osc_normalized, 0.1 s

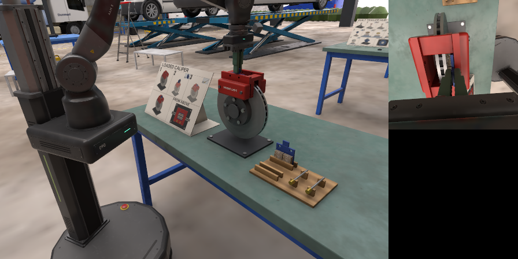R 512 319 313, 0 0 -100, -45 -89 0, 5. Camera 756 -570 515, -39 81 -44, 91 42 -4

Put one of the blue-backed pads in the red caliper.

[0.000, 0.000, 0.000, 0.000, 0.000, 0.000, 0.72]
